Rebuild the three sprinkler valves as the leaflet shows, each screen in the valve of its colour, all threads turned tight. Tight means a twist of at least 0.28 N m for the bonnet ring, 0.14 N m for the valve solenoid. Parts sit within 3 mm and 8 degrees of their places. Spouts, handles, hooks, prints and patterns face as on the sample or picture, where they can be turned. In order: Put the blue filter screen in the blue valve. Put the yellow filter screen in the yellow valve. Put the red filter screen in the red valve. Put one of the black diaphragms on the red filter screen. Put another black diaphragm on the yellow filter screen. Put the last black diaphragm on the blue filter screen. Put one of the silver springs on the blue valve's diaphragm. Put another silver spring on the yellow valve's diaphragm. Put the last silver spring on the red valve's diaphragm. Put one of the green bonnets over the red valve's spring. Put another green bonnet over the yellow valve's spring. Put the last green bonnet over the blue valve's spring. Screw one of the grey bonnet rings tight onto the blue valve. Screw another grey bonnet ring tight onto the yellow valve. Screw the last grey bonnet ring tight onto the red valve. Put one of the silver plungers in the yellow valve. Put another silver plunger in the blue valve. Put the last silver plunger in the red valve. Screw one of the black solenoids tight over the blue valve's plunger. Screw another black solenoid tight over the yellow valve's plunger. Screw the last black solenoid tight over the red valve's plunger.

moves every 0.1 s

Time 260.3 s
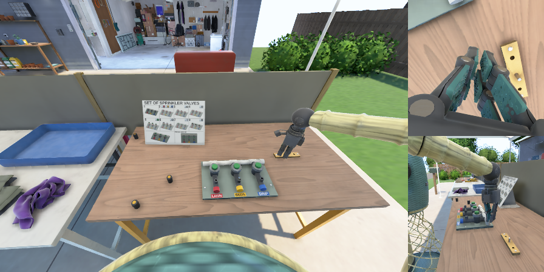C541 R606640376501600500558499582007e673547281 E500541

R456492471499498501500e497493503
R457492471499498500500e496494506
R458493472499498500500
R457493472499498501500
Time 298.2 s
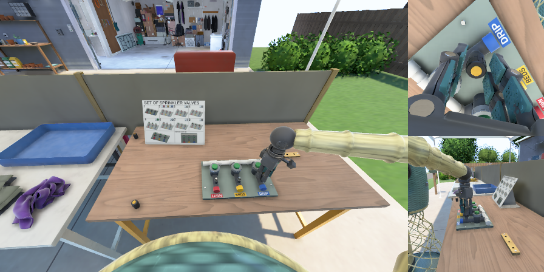C541 R572641345500600500428500431035e673555285 E500541

R499499500500480500485
R500500500500506500500
R500500500500532500500
R500500500500547500500e501501499
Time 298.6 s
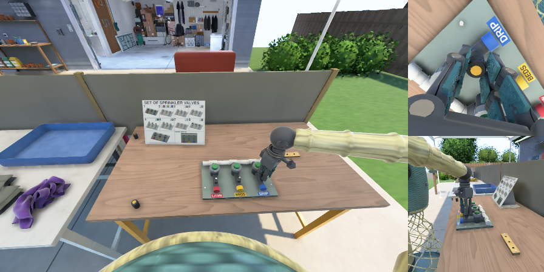C541 R572641345500600500415500448024e673555285 E500541

R500500500500550500500
R500500500500550500494
R500500500500550500500e500500500
R500500500500548500500
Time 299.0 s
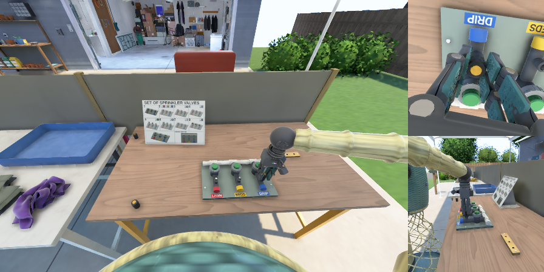C541 R572641345500600500401500512024e673556285 E500541

R500500500500536500500
R499500500500524500500
R499500500500518500500e501503500
R499500500500517500500
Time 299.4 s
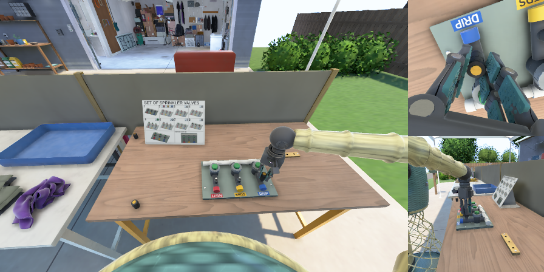C541 R572641345500600501416500555024e673556285 E500541

R499500500500517500500
R499500500500516500500
R499500500500524501500
R499500500500537501500
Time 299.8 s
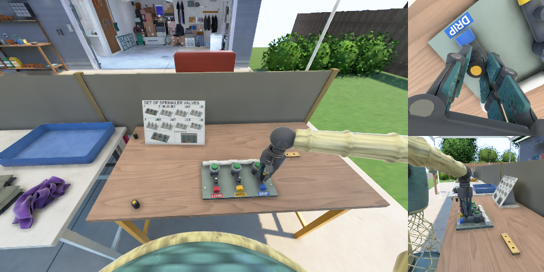C541 R572641345500600500440500580024e673555285 E500541

R499500500500547500500e501502500
R499500500500550500500
R499500500500547501500
R499500500500534501500
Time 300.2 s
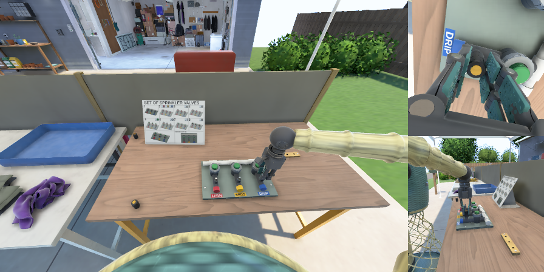C541 R572641345500600500505500600024e673555285 E500541

R499500500500523500500
R499500501500518500500
R499500501500517501500
R499500501500516501500e501504499
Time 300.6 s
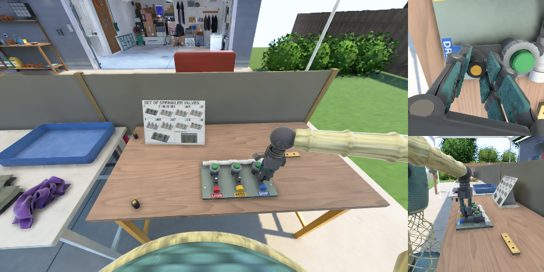C541 R572641345500600500533500594024e673555286 E500541

R499500501500516500500
R499500501500525500500
R499500501500539500500
R499500501500548500500e501502500
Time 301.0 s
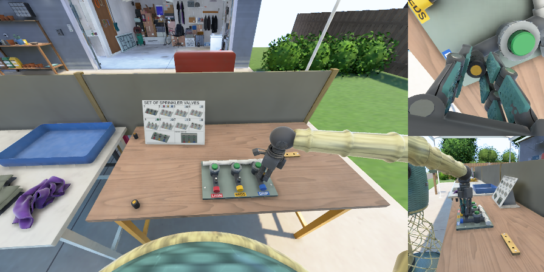C541 R572641345500600500572500569024e673555286 E500541

R499500501500550501500
R499500501500546501500
R499500501500533500500
R499500501500522500500
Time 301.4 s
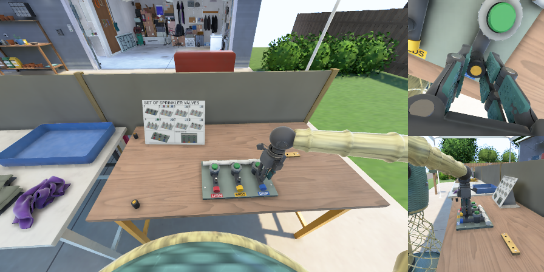C541 R572641345500600500598500518024e673555286 E500541

R499500501500518500500
R499500501500517500500
R499500501500516500500e501503500
R499500501500517500500
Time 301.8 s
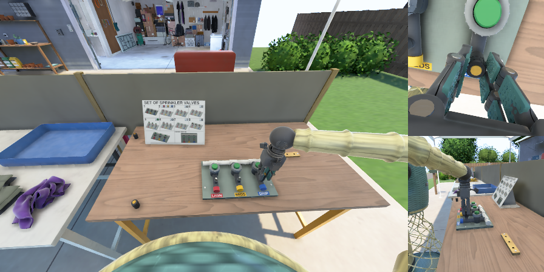C541 R572641345500600500600500495024e673555286 E500541

R500500501500526500500
R500500501501540500500
R500500501500548500500e500502500
R500500501500550500500
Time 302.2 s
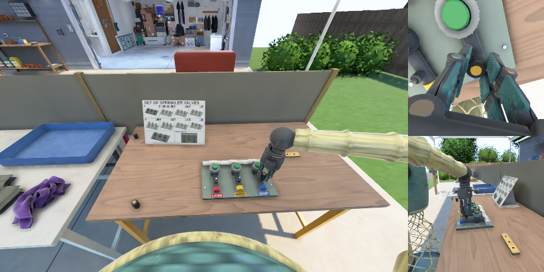C541 R572641345500600500577500436024e673555286 E500541

R500500501501550500500
R500500501500550500500
R500500501500550500500e500502500
R500500501500550500500
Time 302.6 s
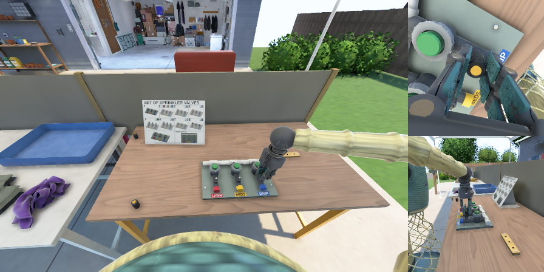C541 R572641345500600500512500401024e673554286 E500541

R500500501500547500500
R500500501500531500500
hold
R500500500500502500500
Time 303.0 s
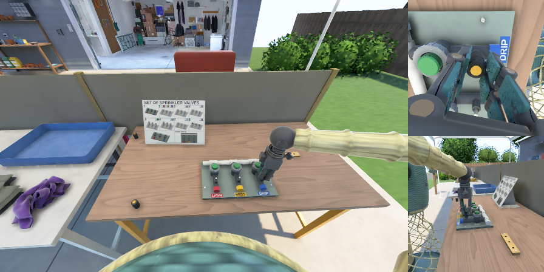C541 R572641345500600500475500403024e673554286 E500541

hold
hold
R500500500500498500511
R500500500500492500500
R500500500500475500500e502503499
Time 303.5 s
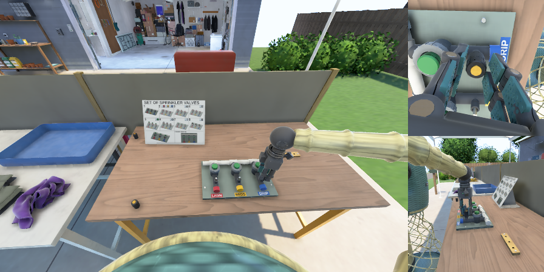C541 R572641345500600500480500402035e673554285 E500541

R500500500500458500500
R500500500501450500500
R499500500501448500500e500502500
R499500500500448499500
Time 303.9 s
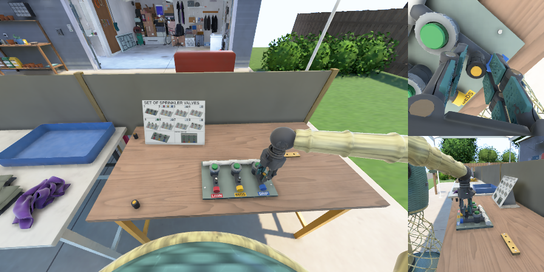C541 R572642345499600500548501412035e673555285 E500541

R500500500500448499500
R500500500500449500500e501503499
R500499500500448500500
R500500500500448500500
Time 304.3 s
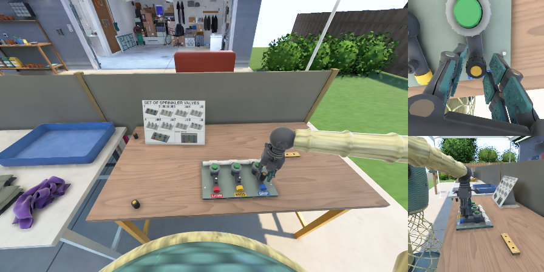C541 R572642345500600500593500462035e673555286 E500541

R499500500500448500500e500500500
R499500500500448500500
R500500500500448500500
R500500500500449500500e502501499
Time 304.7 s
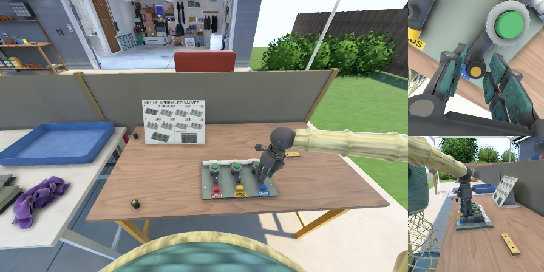C541 R572641345500600500588500548035e673554286 E500541

R500500500501449500500
R500500500501448500500
R500500500500448500500e500501500
R499500500500448499500
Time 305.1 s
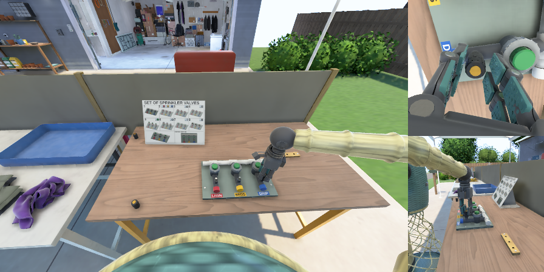C541 R572642345500600500528500596035e673555285 E500541

R500500500500448500500e500502500
R500499500500448500500
R500500499500449500500
R499500500501449500500e500501500
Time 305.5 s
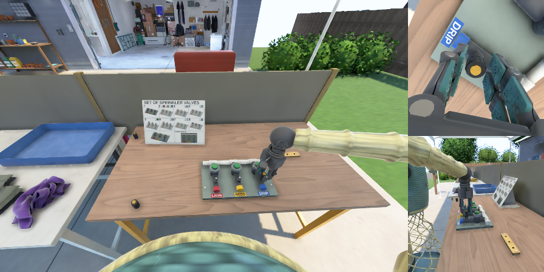C541 R572641345500600500452500588035e673555286 E500541

R499500500501448500500
R500500500500448500500e502502499
R500500500500448500500
R500500500500448500500
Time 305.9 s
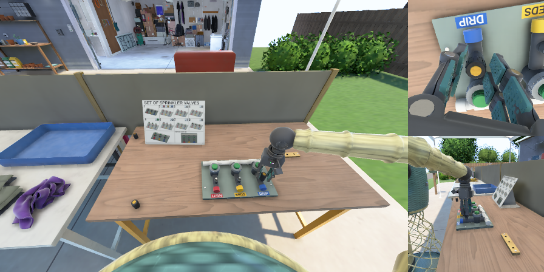C541 R572642345500600500404500528035e673556285 E500541

R500499500500448500500e501501499
R500499500500449500500
R500500500500449500500
R499500500501448500500e500501500
